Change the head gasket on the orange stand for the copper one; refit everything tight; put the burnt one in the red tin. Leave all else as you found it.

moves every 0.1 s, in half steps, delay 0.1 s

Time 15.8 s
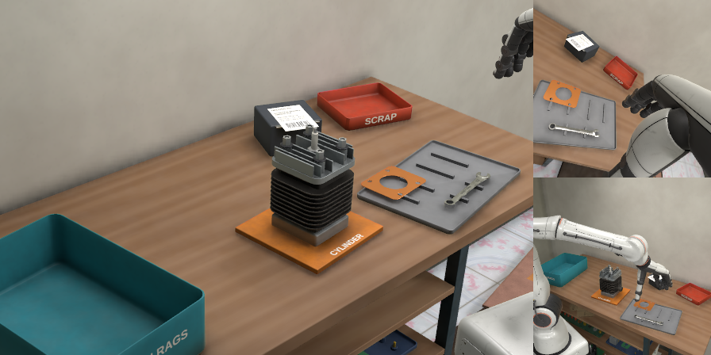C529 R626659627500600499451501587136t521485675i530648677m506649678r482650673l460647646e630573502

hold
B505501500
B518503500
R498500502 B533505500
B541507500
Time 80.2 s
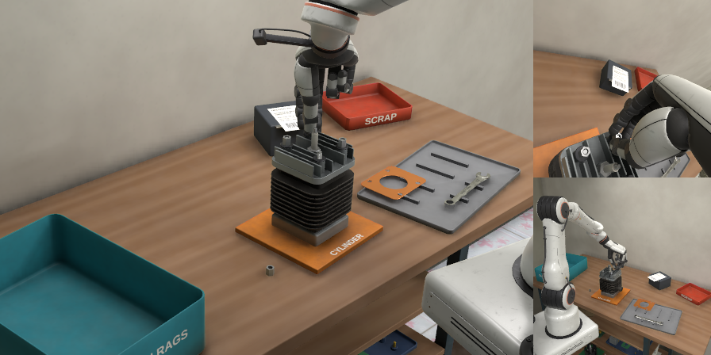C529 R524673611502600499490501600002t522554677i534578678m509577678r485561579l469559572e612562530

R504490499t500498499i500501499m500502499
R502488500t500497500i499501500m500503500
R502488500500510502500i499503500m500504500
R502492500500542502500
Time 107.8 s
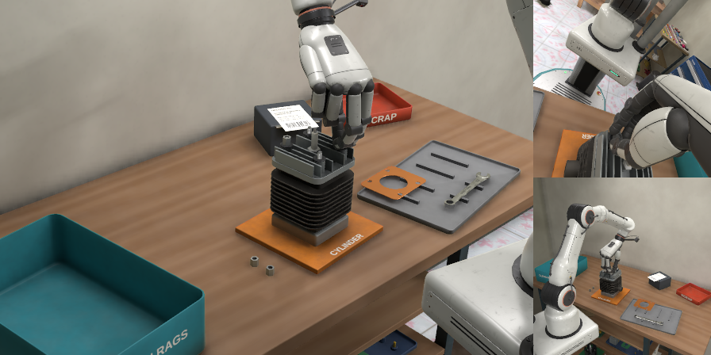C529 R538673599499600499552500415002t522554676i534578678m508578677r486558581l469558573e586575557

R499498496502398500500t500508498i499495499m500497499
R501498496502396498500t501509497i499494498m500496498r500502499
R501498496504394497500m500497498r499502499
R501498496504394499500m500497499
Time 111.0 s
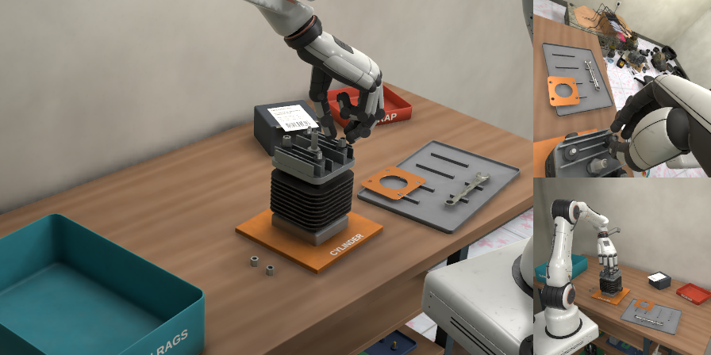C529 R537670599500600501600500498013t521549677i533583678m508584678r486557594l470556583e588570544

R505502503498610502500
R505502503498602500500
R504502501496596503500
R506504501496572503500t500506500i500496500m501495500
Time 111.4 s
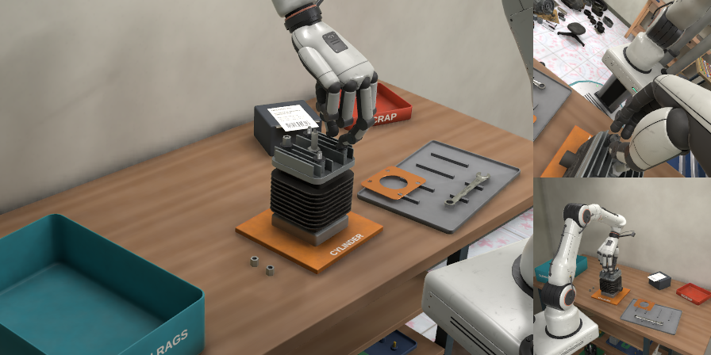C529 R538671599501600501562500422013t521549677i533583678m508584678r486557594l470555585e586575557

R506508499498542502500
R502510498498518502500t500506500i500495500m500495500
R502506500i500495500m500501500
Rt500503499i500499500m500499500
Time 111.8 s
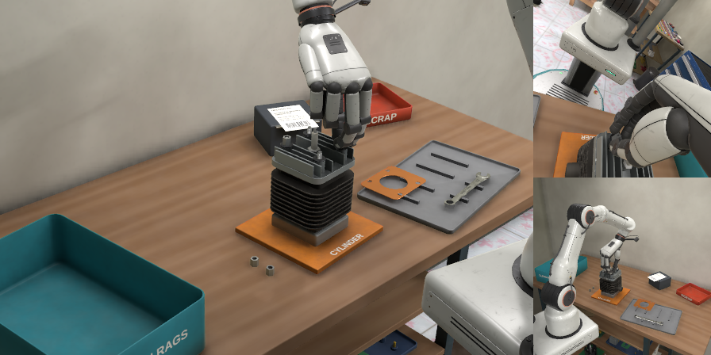C529 R538673599501600499538499407005t521553677i534580678m509579678r486557594l470555585e588575559

Rt501507498i499498499m500497499r500500498l500501498
Rt501509497i499498498m500495498r500500496l501500496
R502498500500488502500r500500496l501501496
R502498498502466502500t501509497i499496498m500496498r500500496l501501496
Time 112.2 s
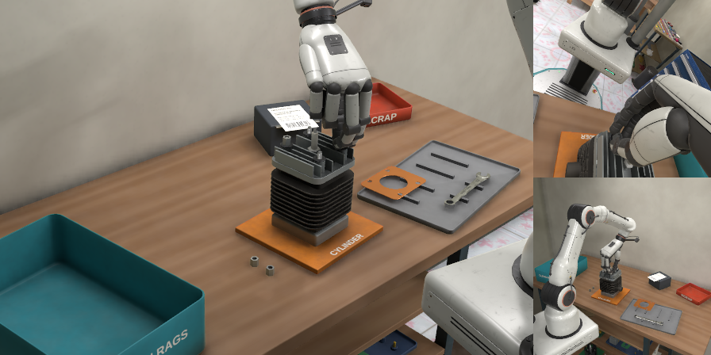C529 R538673599500600499538499408002t521555677i533579678m509578678r486557591l470556582e588575559

R502498498502440500500i499495499r500500496l501501496
R501498496502416500500r500500496
R501498496502400500500t501510497m499495498r500501496l500501497
R501498496502396498500t501511497i499494498r500501496l500501497
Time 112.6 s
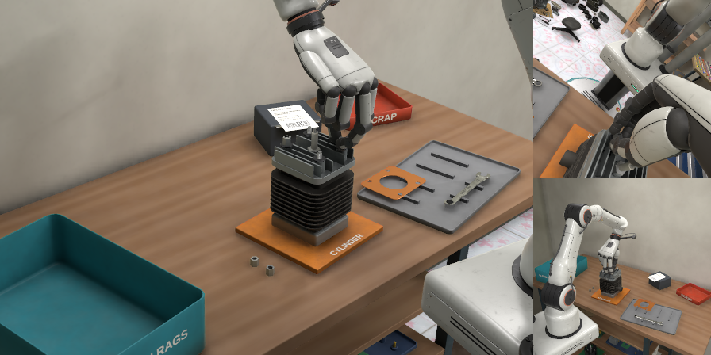C529 R537673599498600500579501439002t521555677i533579678m509578678r486557587l470557578e585575555

R501498496502396498500r500501496l500501497
R501498496502394498500t501512496r499501496l500501497
R503498495504394499500r499501497
R504496497504394499500
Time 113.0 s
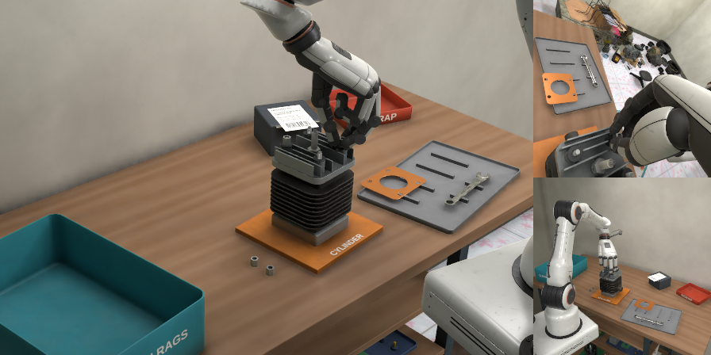C529 R537673599500600499599501513001t521556677i534579678m508577677r486558582l469558574e587570545

R506496497502396500500r500502498l500501499
R504496497502396500500
R504496499502396502500
R506496499503394504500
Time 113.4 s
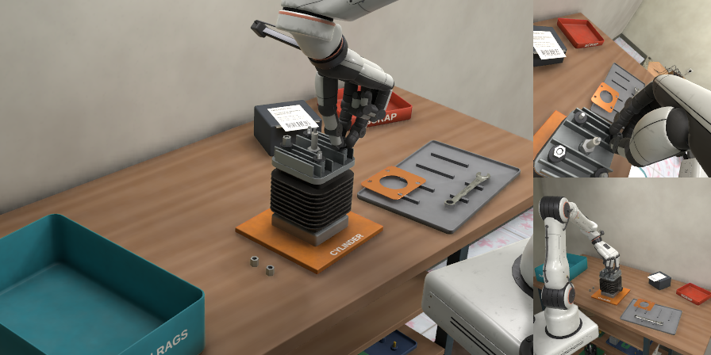C529 R538673598501600499551501586001t521556676i534578678m508577677r486560580l469560572e609563530

R506496499503400504500
R504494501503402504500
R504494501503410504500t500507498i499497499m500498499
R504496501503430504500t500501500i500499500m500499500
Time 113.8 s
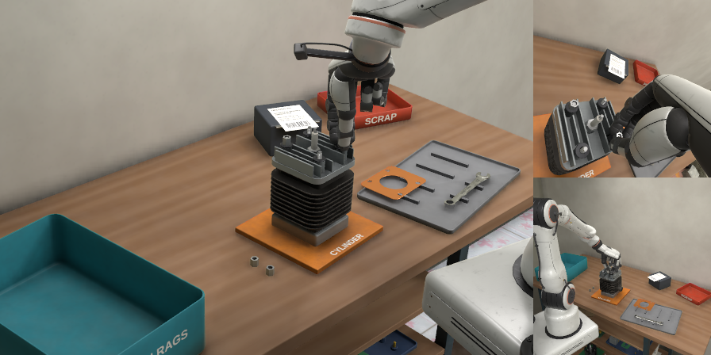C529 R538673598501600499480501598001t521556676i534578678m508577677r486560580l469560572e629562520

R502494502501452504500t500499500i500501500m500501500
R500490502501480504500t500499500i500501500m500502500
R500488502t500498500i500502500m500502500
R500486500t500498500i500503500m500503500
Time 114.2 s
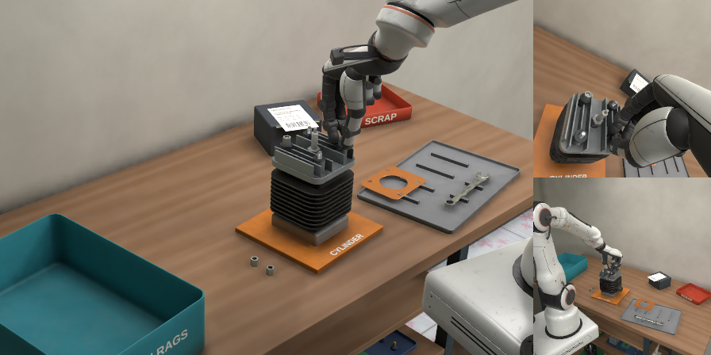C529 R538672598500600500460500592005t521553677i534580678m508579678r486560580l469560572e633563517

R502488500500512500500t500496500i500503500m500504500
R502494500498538500500r500499502l500499502
R500498500498558500500i500502500l501497504
R498500500500574500500i500501500r500498509l501497508
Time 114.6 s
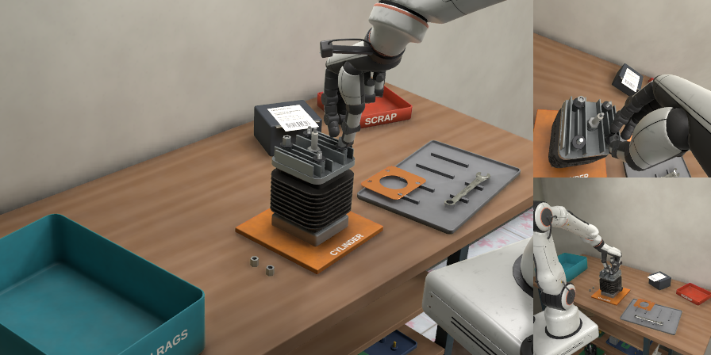C529 R538670598499600499484501599012t521549677i534583678m508583678r486559582l469558574e631563519

R498500500500588498500m501501500r500498506l500499505
R496500501498600498500r500499504l500499503
R496500501498606498500r500500503l501500502
R498502502497610496500r500500503l501500502
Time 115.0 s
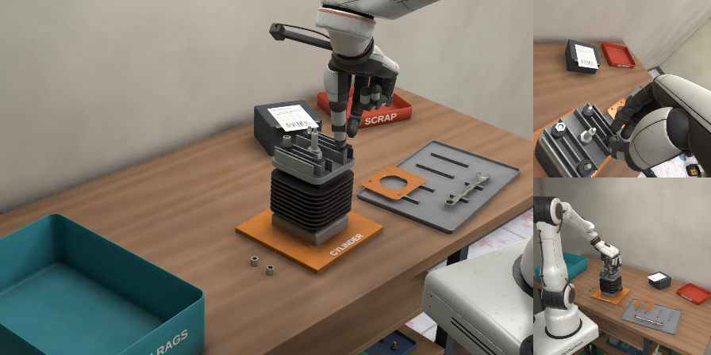C529 R538670598498600500543501590013t521549677i534584678m509584678r486558588l469556580e618562526

R500502502495612497500l501500502
R500504502496608499500r500500503l500500502
R500504502498610498500r500500503l500500502
R503504504496608499500l500500502
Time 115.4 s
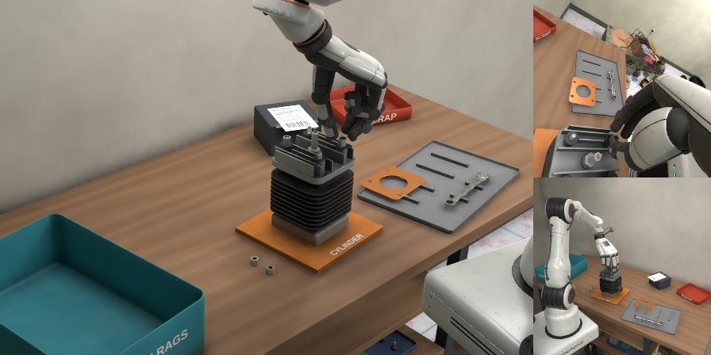C529 R537670598499600501596501528013t521549677i534584678m509584678r486558591l469556582e595566538

R503504504496608499500r500499502
R505504503496608501500l501499501
R505504503496610501500l501499501
R505502503496604501500
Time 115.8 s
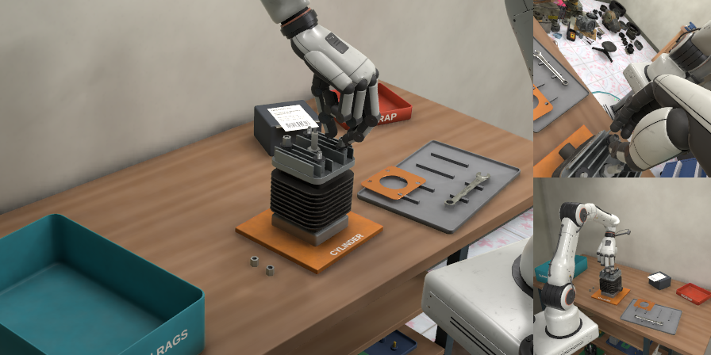C529 R537671599500600501587500450013t521549677i534584678m509584678r486557594l470556584e585573550

R504502501498596502500
R504504501498572502500t500506500i500495500m500495500
R504508499498542502500
R504512499498518502500t500506500i500494500
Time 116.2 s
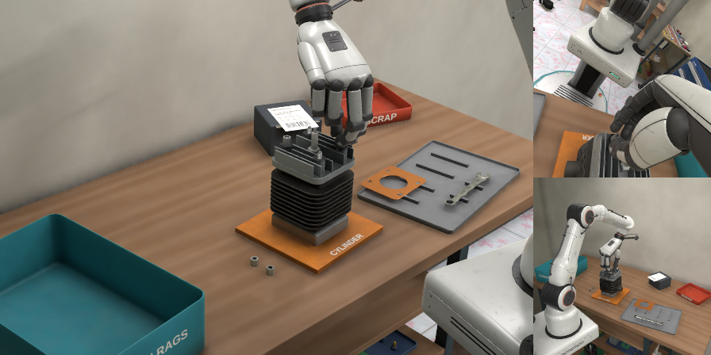C529 R538672599501600500541500409008t521552677i534582678m509582678r486557594l470555585e587575558

Rt500506500m500501500
Rt501505498i499498499m500499499r500501499
Rt501508497i499497499m499497499r500500496l500501497
Rt501511496i498495498m499495498l501500496
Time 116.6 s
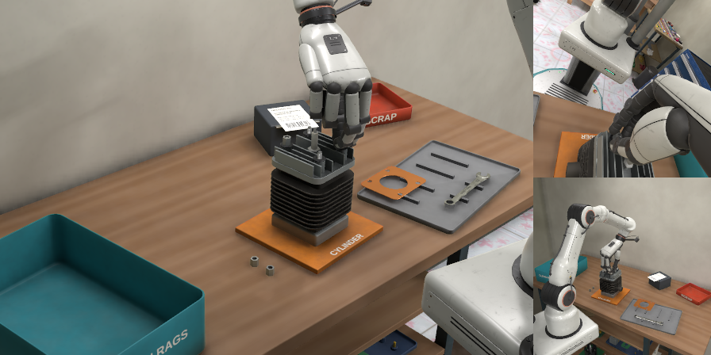C529 R538673599500600500537499407003t521555677i534579678m509580677r486557593l470555584e588575559

R502498498500488502500r500500496l501501496
R502498498500466502500t501511497i499494498m500496499r500500496l501501496
R501498496500440500500m500496499r500500496
R501498496502416500500r499500496l500501497
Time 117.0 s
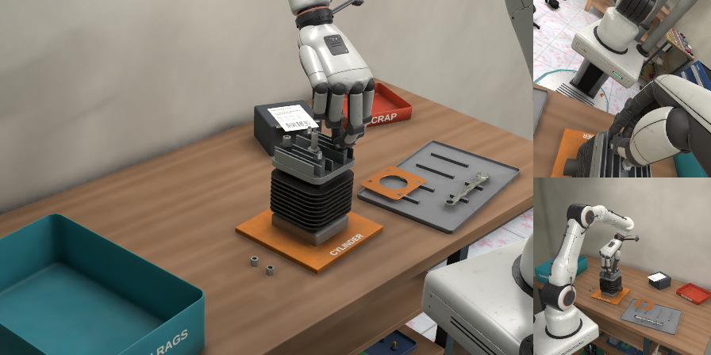C529 R538673599499600499559500419001t521555677i534578678m508578677r487557587l470557579e586575557

R501498496502398500500t502512496r499501496l500501497
R501498496502394498500
R501498496502394498500t501512496r500501496l500501497
R501498496502394498500
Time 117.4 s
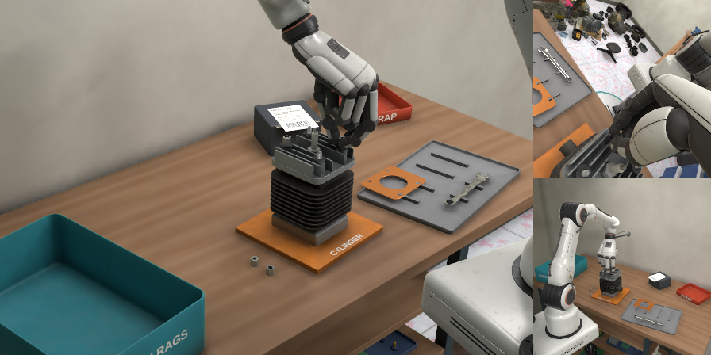C529 R537673599499600499599501484001t521556677i534578678m508578677r486558583l469558575e586572548

R503498495504396499500t501511496r500501497l500501497
R503496495504394499500
R506496497502394500500r500502498
R504496497502394500500
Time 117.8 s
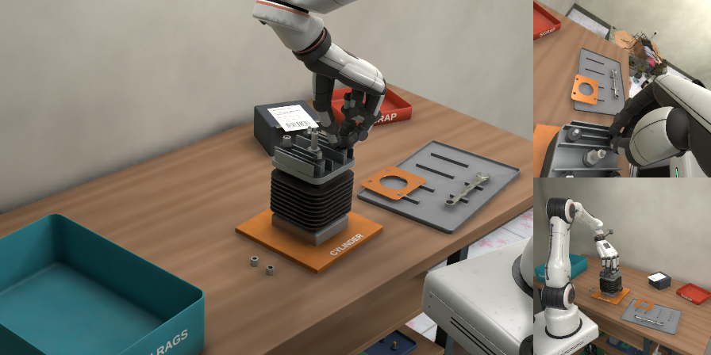C529 R537673598500600499587501550000t521556676i534578678m508578677r486558581l469559573e594567538

R506496497502394502500
R506496499502394502500r499502499
R504496499502396502500
R504494499503400504500
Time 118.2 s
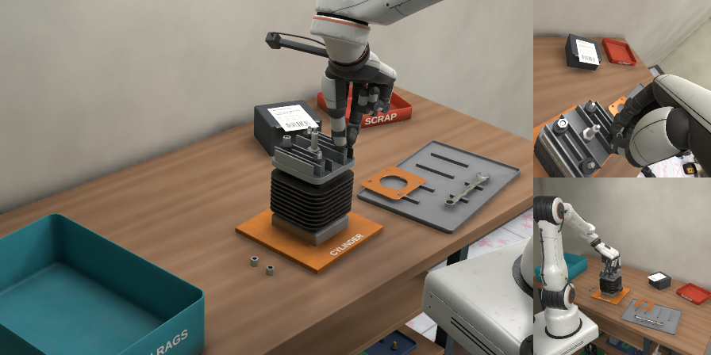C529 R538673598501600498525501597001t521556676i534578678m508577677r486560579l469559572e615562528

R504494501503412504500t501507498i499497499m500498499
R504494501503426504500t500501500i500499500m500499500r500499500
R502494502503450504500t500499500i500501500m500501500
R502490502t500499500i500501500m500502500
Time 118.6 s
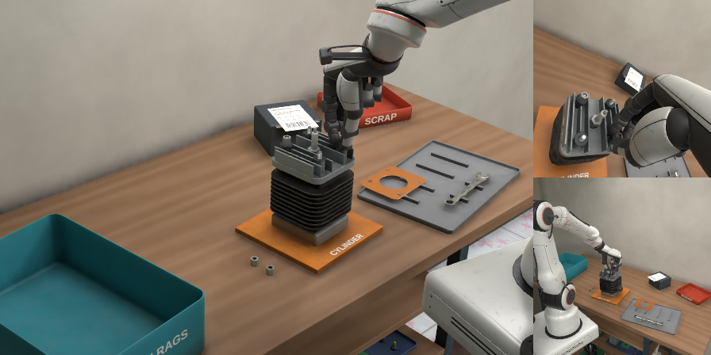C529 R539673598501600499465501594002t521555677i534578678m508578678r486560579l469559572e631563519

R500486502t500498500i500502500m500503500
R500486500t500498500i500503500m500503500
R502490500500510500500t500496500i500504500m500504500
R502494500498536500500i500504500r500499505l501498504
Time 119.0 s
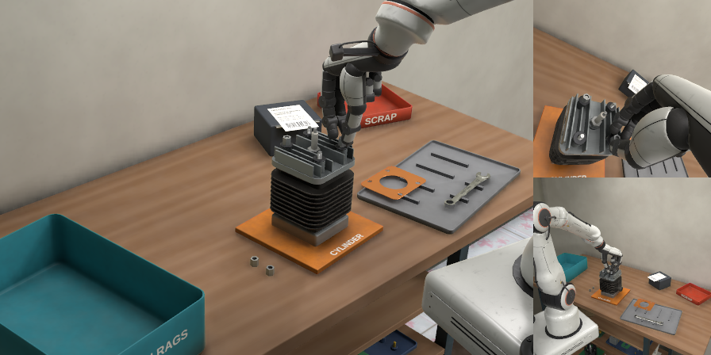C529 R538671598500600500463500593009t521552677i534582678m508582678r486560580l469559572e633563517

R500498500498558500500l500498504
R498500500500576500500r500498511l501498508
R496500501500590498500i499500500l501499506
R496498501500600498500l501500504
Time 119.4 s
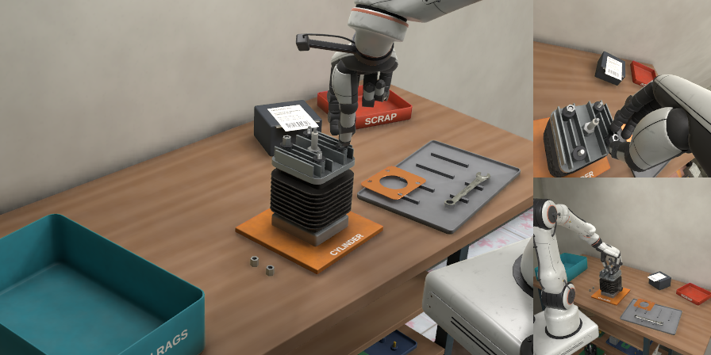C529 R538670598499600500507500600013t521550677i534584678m508584678r486558588l469557579e628562522

R498500500498606498500r500500503l500500502
R498502502497608496500r500500503l500500502
R498504502495608497500
R500504502496608499500l501500502
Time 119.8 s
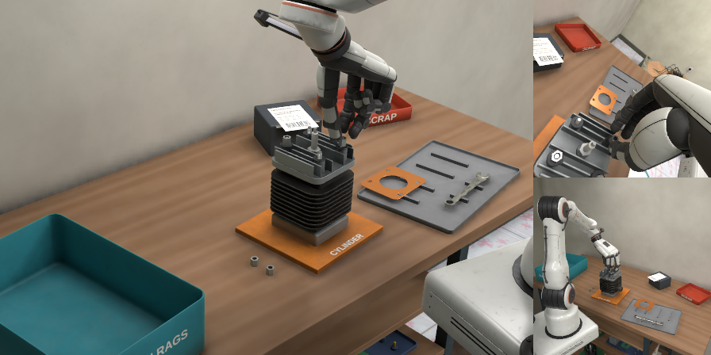C529 R538669598499600501576500565013t521549677i533584678m508584678r486557593l469556583e606563532

R502502502498610498500l501499501
R503502504496610499500l501499501
R503504504496610499500
R503506504496606501500
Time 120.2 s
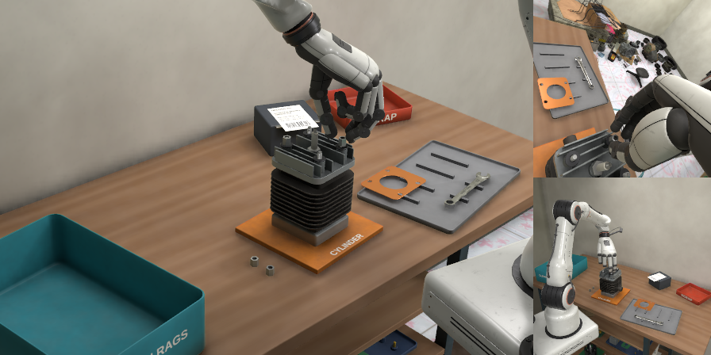C529 R537670599500600501598500479013t521549677i533584678m508584678r486557594l470555584e586572547

R505504503498610500500
R505502503496602501500
R504500501496594503500
R504504501498574502500t501505500i500494500m501496500
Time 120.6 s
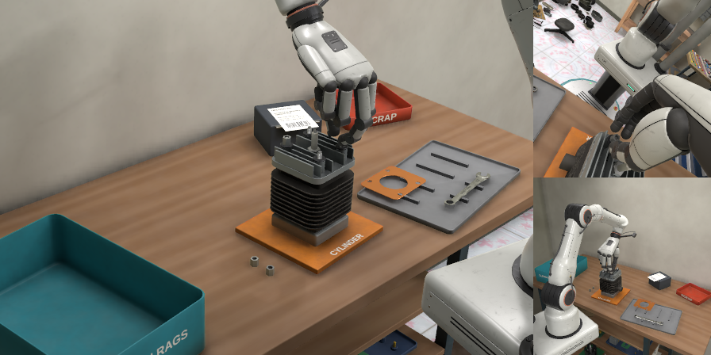C529 R538671599501600500562499422013t521549677i533584678m508584678r486557594l470555584e585575555

R504510499498542502500
R504512499499518504500t500505500i500494499m500496500
Rt500505500i500498499m500495500
Rt500500499
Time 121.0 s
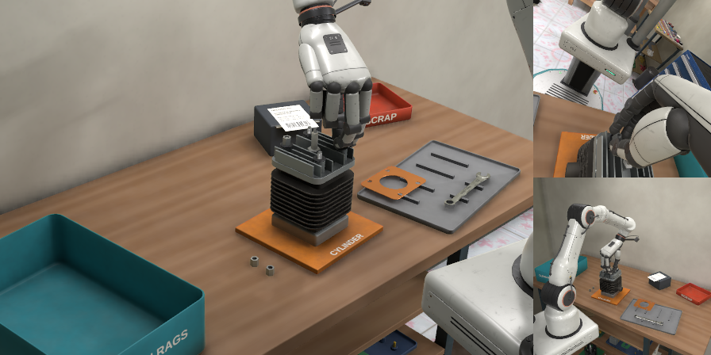C529 R538673599500600499537499407004t521554677i534579678m509579678r486557594l470555584e588575558

Rt500499500m500495500
Rt500504499m500499499
R502498500500488500500t500509498i499497499m500498498r500500498l500500499
R502498500500468500500t501513496i499495498m499496497r500500496l501500496
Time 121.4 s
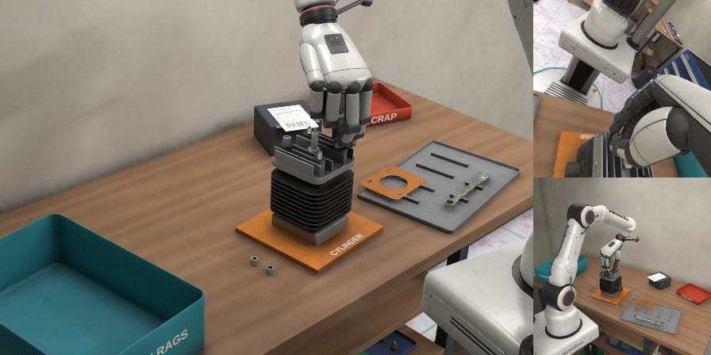C529 R538673599500600499541500409003t521554677i534579678m509578678r486557594l470555584e588575558

R502500498502440500500t501511497r500500496
R501498496502414500500t501511496i499494498r500500496l501501496
R501498496502398500500t501511497m500494498r500500496l501501496
R501498496502398498500m500495498r500500496
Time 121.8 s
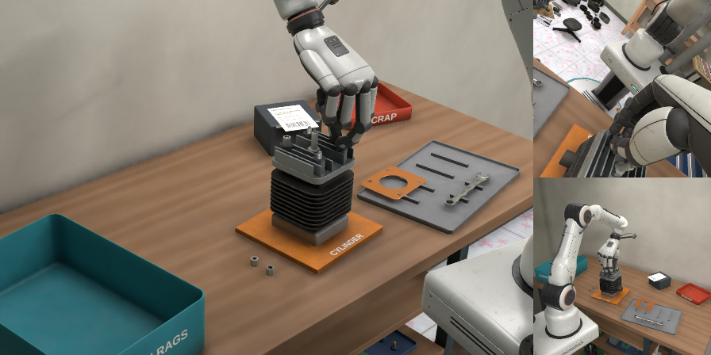C529 R537673599499600499579501439001t521556676i534578678m508577677r486557589l470556580e585575555

R501498496502396498500r500501496l500501497
R501498496502396498500t501512496r500501496l500501497
R503498495504394499500
R504498497504396499500r499501496l500501497
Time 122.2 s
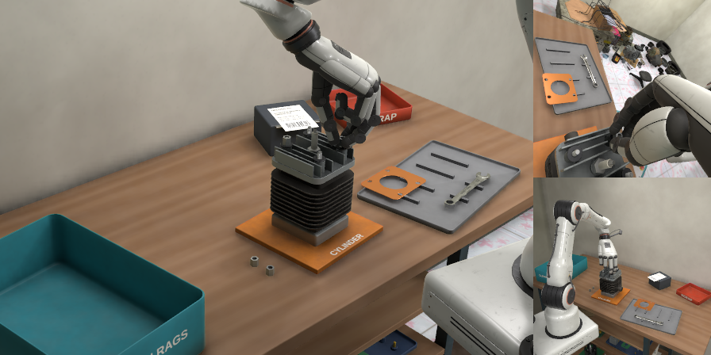C529 R537673599500600499597501523000t521556677i534578678m509577678r486558584l470557575e591568541

R506496497502396500500
R506496497502394502500
R506496499502396502500r500502498l500501499
R504496499502394502500
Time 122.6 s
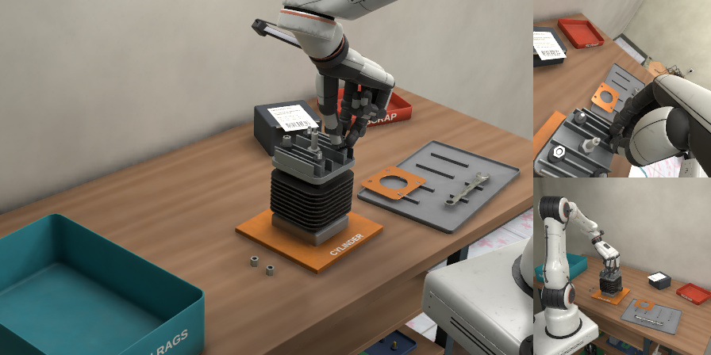C529 R538673598500600499551501586001t521556677i534578678m508577677r486559581l469559573e610563530

R504496499502400502500
R504496499503404504500m500496498r499502499
R504496501503412504500t500507498i499497499m500498499r500501499
R504496501501430504500t500501500i500499500m500499500r500499500
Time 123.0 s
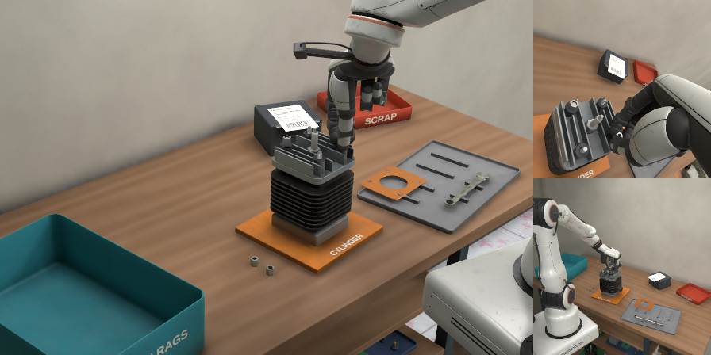C529 R538673598502600499480501598001t521556677i534578678m509577678r486561580l469559572e629562520

R502494502501452504500t500499500i500501500m500501500
R502490502t500498500i500501500m500501500r500499500
R500488502t500498500i500502500m500502500
R500486502t500498500i500503500m500503500
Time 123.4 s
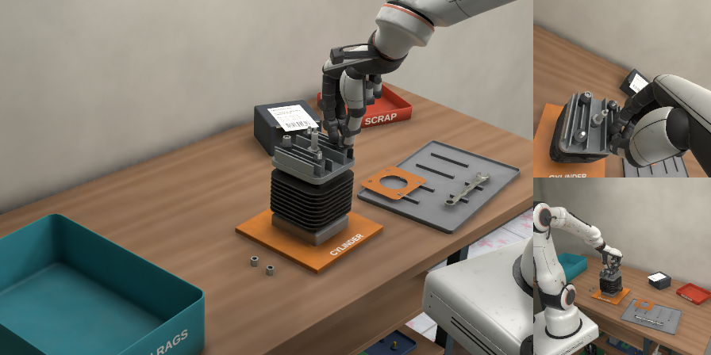C529 R538672598500600500460501592005t521553677i534580678m509579678r486559580l469559572e633563517

R500488500500512502500t500496500i500504500m500505500r500499503l501498503
R502494498500532500500r500499506l500499505
R500498500500556500500r500499505l501496506
R498498500498578500500r500499509l501498507
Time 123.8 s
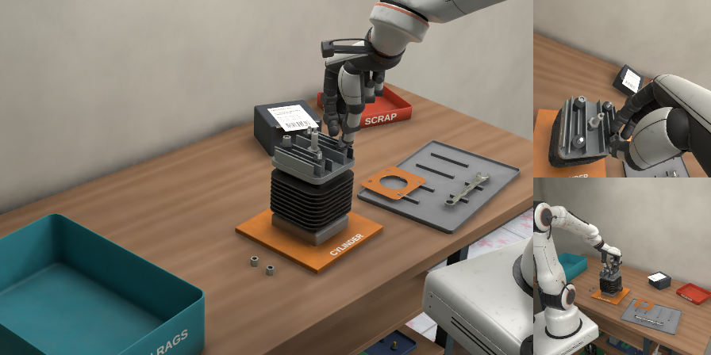C529 R538670598499600500482500598013t521549677i534584678m509584678r486558585l469557577e631563519

R498500500498594498500l500500504
R498500500498604498500r500499506l500501504
R496502503497606496500r500500503l501500503
R498504502497610496500l501500502
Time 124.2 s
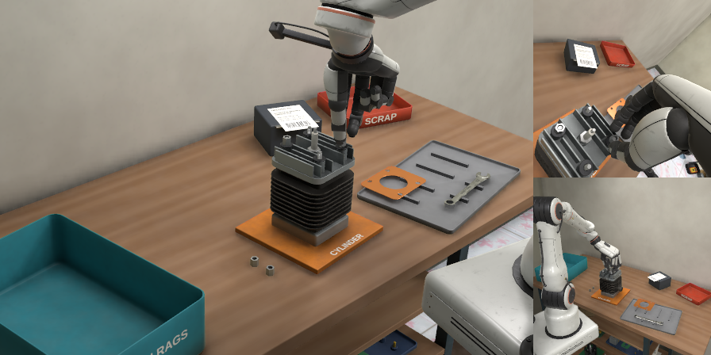C529 R538669598498600500553501585013t521549677i534584678m509584678r486557593l469556583e612562529

R498506502497610496500l501499502
R500506502498610498500
R502504502496606499500
R502504502496588499500
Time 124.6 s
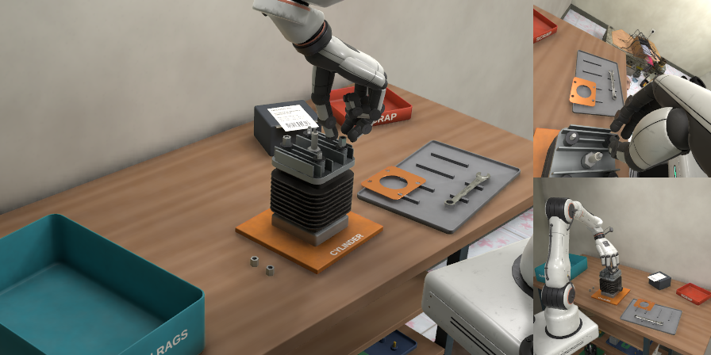C529 R537670598499600501598501520013t521549677i534584678m509584678r486557593l470555585e592568541

R502506502498562498500t500504500i499496500m500496500
R502512502498538498500t500506500i499495500m500495500
R502514502498520500500i500495500m500495500
R504510499t500505500i500499500m500495500
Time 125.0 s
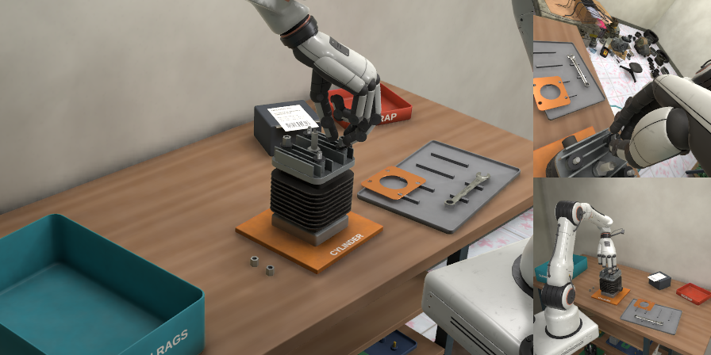C529 R537672599500600500599500487004t521554677i534580678m508580678r486557593l470555585e586572547

Rt500500499m500495500
Rm500494500
R502498500500492500500t500506498i499496499m500499498l500500499
R502498500500462500500t501511497i499494498m500499497r500500496l500501497
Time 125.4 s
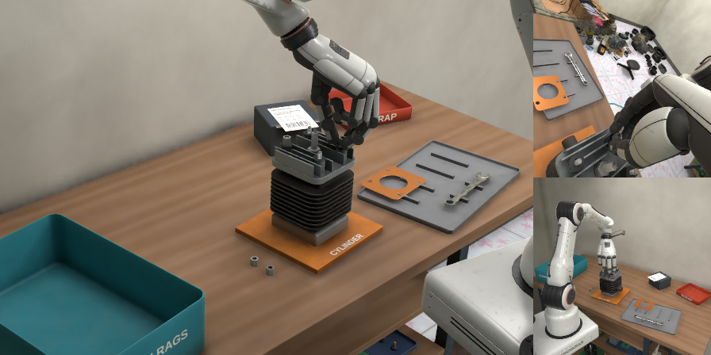C529 R537673599500600500599500489003t521554676i534580678m509576679r486557593l470555584e586572547

R502496498500428502500m500499498l501501496
R504494497502406502500m500497499r500500496l501501496
R506494497502396500500i499494498m500496498r500500496l501501496
R506492497502392500500t501510497m500495498r500500496
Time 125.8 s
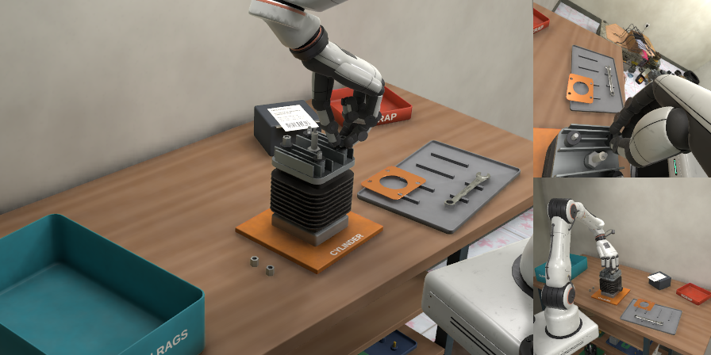C529 R537673598500600499586501551001t521556676i534579678m509577678r486557589l470557580e597566537

R504492499502392502500t501511497i499494498r500501496l500501497
R504492499502402502500r499501496l500501497
R504494499502420502500r499501496l500501497
R504494499502456502500r499501496l500501497
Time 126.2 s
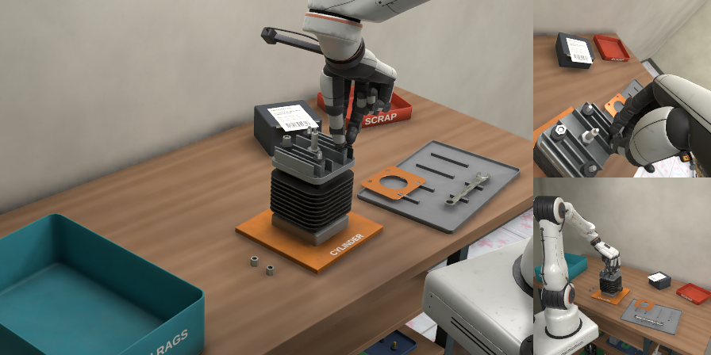C529 R538672598501600499530501595000t521556676i534579678m509577678r486558583l470558576e617562527

R504496499502484502500
Ri498494498r500502498l500501497
R500498502500502502500
hold
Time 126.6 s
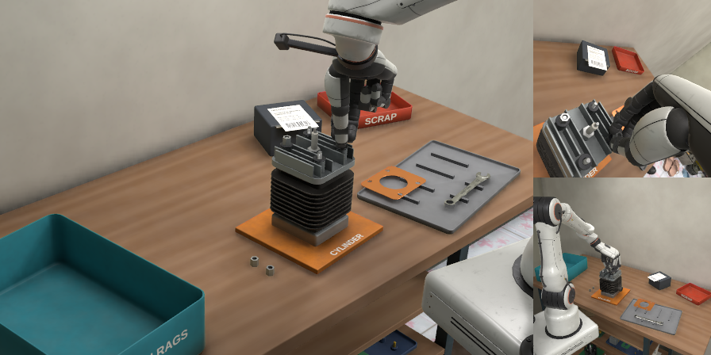C529 R538672598500600500523500597000t521556676i534579678m509577678r486559581l469559573e620562526

R502492502r499502499
R502488500
hold
hold
